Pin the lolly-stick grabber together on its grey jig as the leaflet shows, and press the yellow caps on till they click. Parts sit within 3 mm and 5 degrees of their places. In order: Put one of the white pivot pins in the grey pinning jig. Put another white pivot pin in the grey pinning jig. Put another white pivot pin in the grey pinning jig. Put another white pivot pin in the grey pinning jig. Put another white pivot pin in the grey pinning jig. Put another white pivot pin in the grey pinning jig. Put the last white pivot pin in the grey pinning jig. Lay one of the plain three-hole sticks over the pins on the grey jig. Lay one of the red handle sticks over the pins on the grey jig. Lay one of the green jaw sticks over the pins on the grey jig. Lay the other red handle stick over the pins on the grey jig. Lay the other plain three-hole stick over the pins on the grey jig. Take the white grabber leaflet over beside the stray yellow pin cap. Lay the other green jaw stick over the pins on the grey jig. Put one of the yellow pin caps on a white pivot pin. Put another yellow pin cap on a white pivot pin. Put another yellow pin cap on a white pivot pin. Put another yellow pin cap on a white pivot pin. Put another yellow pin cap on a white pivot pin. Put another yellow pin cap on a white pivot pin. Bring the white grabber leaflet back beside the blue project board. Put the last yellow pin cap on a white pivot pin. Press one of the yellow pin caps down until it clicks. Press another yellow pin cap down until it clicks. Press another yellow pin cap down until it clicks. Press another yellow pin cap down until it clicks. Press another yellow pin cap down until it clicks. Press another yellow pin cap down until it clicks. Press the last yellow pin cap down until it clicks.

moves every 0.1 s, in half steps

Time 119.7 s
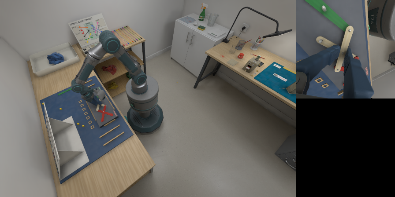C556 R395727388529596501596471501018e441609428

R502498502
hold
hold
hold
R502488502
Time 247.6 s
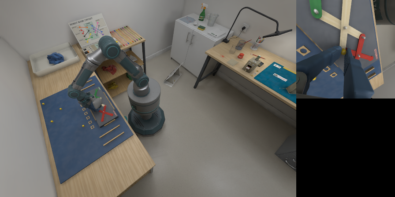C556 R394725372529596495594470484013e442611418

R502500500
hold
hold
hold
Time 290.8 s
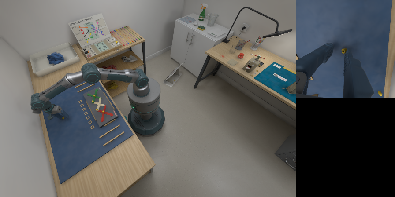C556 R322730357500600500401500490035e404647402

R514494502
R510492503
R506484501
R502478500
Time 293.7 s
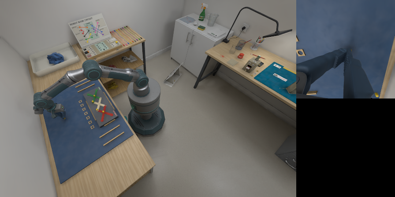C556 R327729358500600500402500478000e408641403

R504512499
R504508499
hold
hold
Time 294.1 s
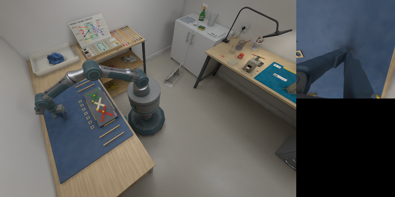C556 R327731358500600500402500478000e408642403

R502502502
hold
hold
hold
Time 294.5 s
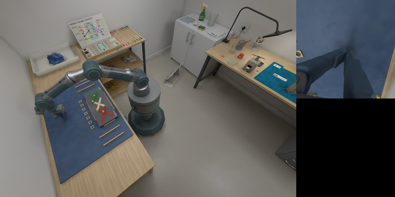C556 R327731359500600500402500478000e408642403

hold
R506502501
R510502503
R512502502
R513502504
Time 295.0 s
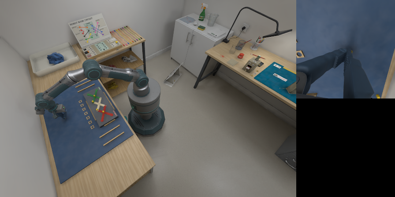C556 R327731359500600500402500478000e408640403

R513504504
R513506504
R512508502
R512508502
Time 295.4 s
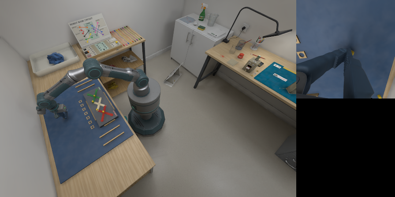C556 R330731359500600500402500478000e410639403

R510506503
R510502503
R508496503
R508488503
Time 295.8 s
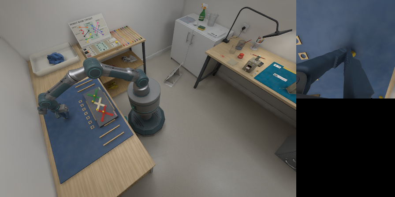C556 R331732359500600500402500478000e411638404

R508480503
R508476501
R504480501
R502486500
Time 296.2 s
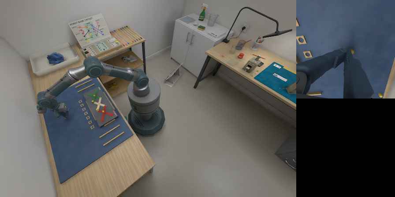C556 R332728360500600500402500478000e412636404

R502492502
hold
hold
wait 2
R498496500499496506521
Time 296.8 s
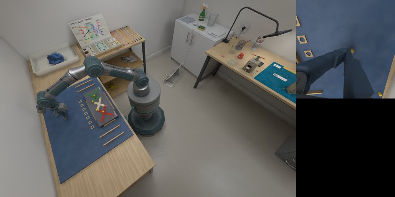C556 R332727360500600500402500478000e412636404

R492496499496492515500
R486494498493488523500
R482494499492486529500
R482494499490486530500
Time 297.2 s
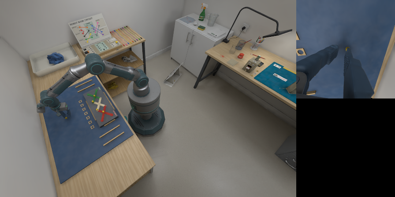C556 R329727360486599496405486471021e416631406

R486494498491488525500
R490496499494492517500
R494496499495494511500
hold
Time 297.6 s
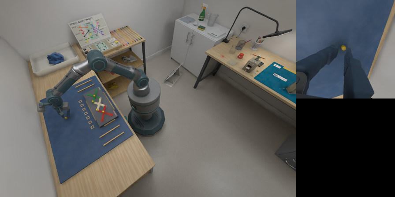C556 R326727359474596490410472466021e420627408

hold
R502498500500500502500
hold
hold
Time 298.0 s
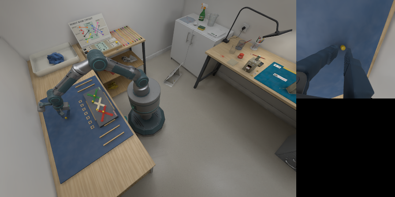C556 R326727359472596489411470466021e420626409

R502496502
hold
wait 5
R500506498
R497516496
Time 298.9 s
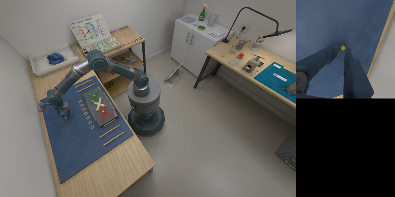C556 R326728359472596489411471466021e420627408

R495524497
R496524499
R498522500
R500516500
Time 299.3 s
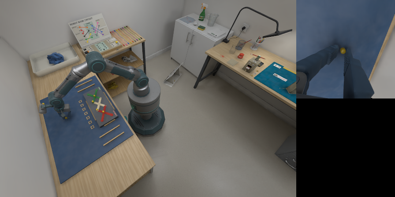C556 R325733358473596489411471466021e418629407

R502510500
R502506500
hold
R502504500500500500489
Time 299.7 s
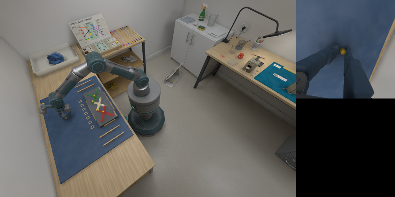C556 R325734358473596489411471466021e417630407

hold
hold
hold
hold
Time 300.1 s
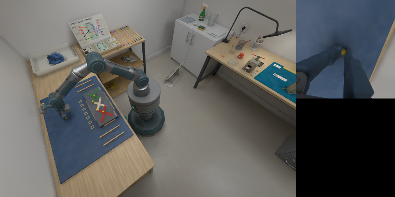C556 R325734358472596489411471466013e417630407

R502500502500500500496
hold
hold
R506490503
R513478506
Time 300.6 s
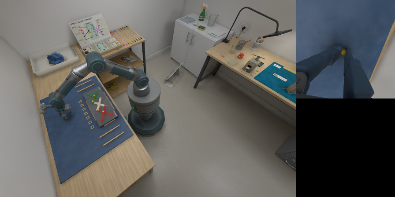C556 R325733359473596489411471466013e418629407

R539468517
R567466531
R591470542
R601474546
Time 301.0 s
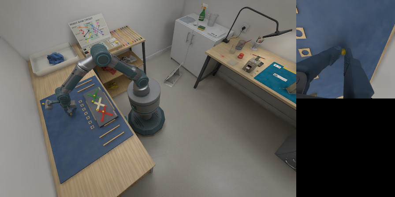C556 R339727365472595489411470466013e428620412

R604480550
R604480550
R604480550
R606480548
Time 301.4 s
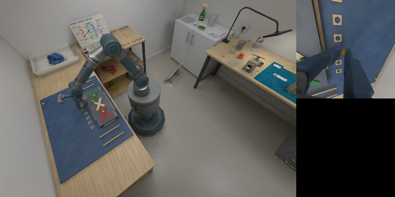C556 R360724375472595489411470466013e444609421

R604480548
R602480548
R591482544
R580486537
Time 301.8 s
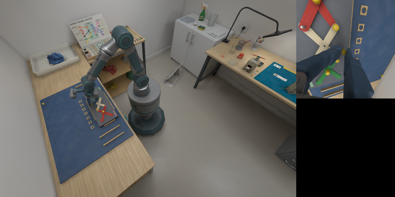C556 R380720384472595489411470466013e462603430

R565492529
R550498523
R532504516
R518506510
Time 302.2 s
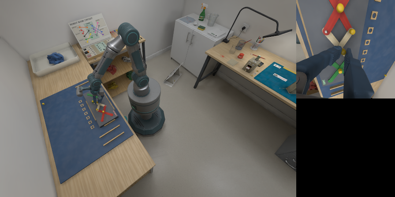C556 R388720388472595489411470466013e471601435

hold
R502500502
hold
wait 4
R502504502
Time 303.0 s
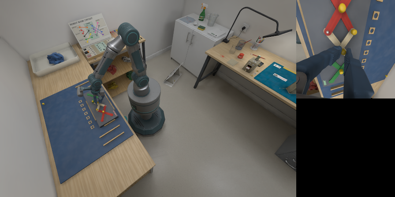C556 R389721388473596490411471466013e471601435

R502512502
R502516502
R502514502
R502510502
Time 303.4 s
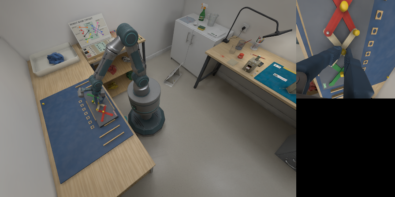C556 R389724388473596490411471466013e469602434

hold
R502500502
hold
hold
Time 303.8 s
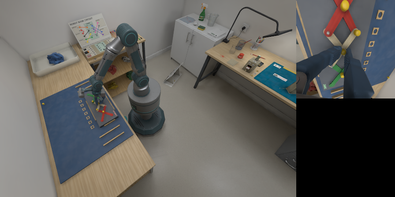C556 R389725389473596490411471466013e468602434

hold
R502498500500500500510
R502498500500500500506
hold
hold
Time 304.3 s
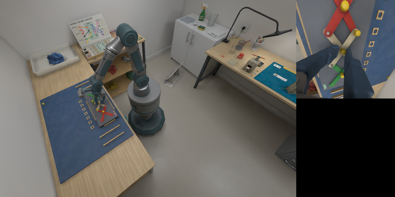C556 R390725388473596490411471466020e468602434

hold
hold
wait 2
R500486502
R498474502
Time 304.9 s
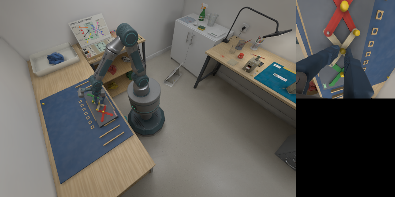C556 R389724388473596490411471466019e469602434

R486468502
R470470502502496500503
R438480503506486503500
R412490504511478507500
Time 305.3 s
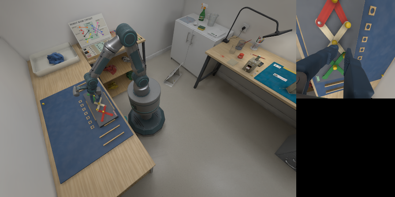C556 R383719389473596490412471462022e467602434

R396500505513474508500
R392500505513474508500
R390500505513474508500
R388500506512474510500
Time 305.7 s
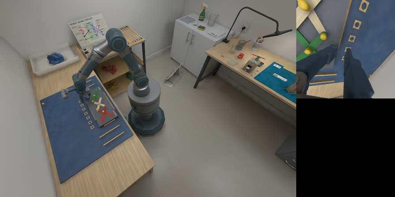C556 R358719390470595494424472441022e452606428

R390502505510474511500
R390502505510474511500
R389500503510474513500
R387500504510474513500
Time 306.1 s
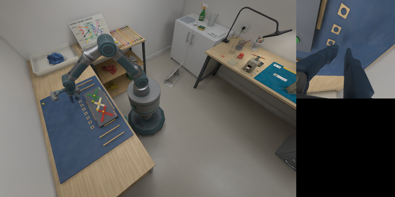C556 R335720391465593494438472427022e437612425

R389500503510474513500
R389500503508474513500
R389498501508474515500
R389498503508474515500
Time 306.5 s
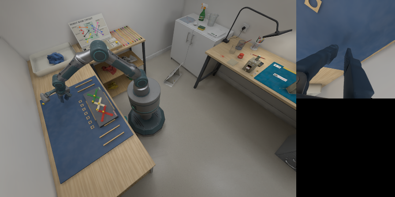C556 R312721392459591493455473415022e422620423

R389500501506474515500
R387500502506474515500
R387498502506474515500
R389498501504476516500
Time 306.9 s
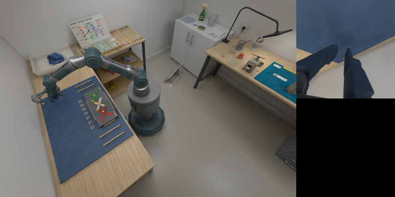C556 R289722392453588489474474407022e408632423

R393498501504476516500
R397500500504476516500
R407500499502476514500
R419500499502478514500
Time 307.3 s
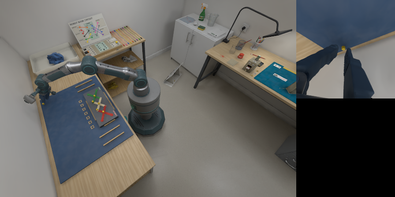C556 R268722393448584483492475404022e395649424

R436502501500484512500
R451504499499488510500
R471506498
R488506500
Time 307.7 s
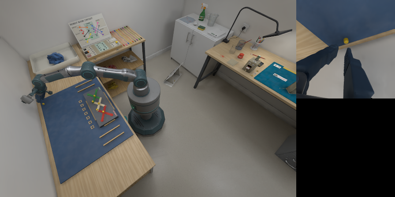C556 R259724393446581479500475403022e388662425

R498504500
hold
hold
R504496499
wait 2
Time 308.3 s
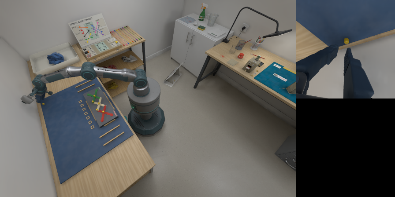C556 R258725393445581479500475403022e387663425

hold
hold
hold
R506496499
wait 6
R503506495
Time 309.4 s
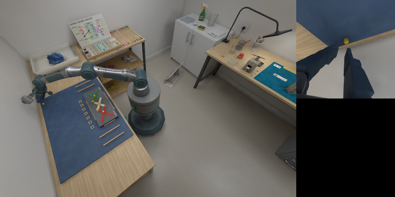C556 R259725393445581479500475403022e387663425

R503516492
R500524488
R501524490
R503522494
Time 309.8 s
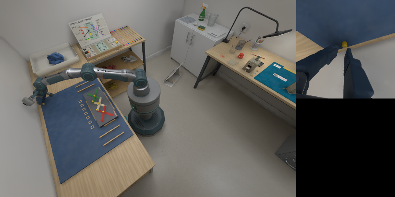C556 R258729391445581479500475403022e386666423

R504516497
R504510499
R504508501
hold
